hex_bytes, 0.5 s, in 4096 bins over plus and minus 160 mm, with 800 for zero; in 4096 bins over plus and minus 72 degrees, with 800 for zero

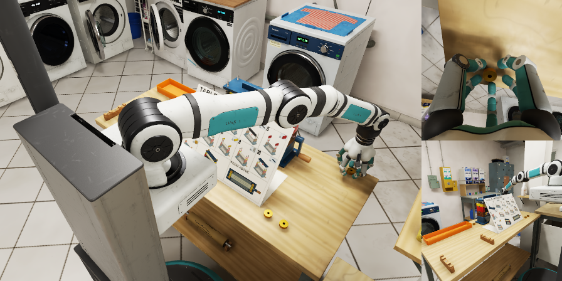R 531 855 785, -1 100 0, -16 0 99, 44, tips 0 -30 146, 29 -9 147, 17 24 146, -17 25 147, -29 -9 147. Base. Camera 879, 0 67 75, 100 1 0

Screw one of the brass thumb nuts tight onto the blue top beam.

7FF7FC83D800800800BE480082080D7D78047FA7F37DE80D8187D47FF8248107FD800800800
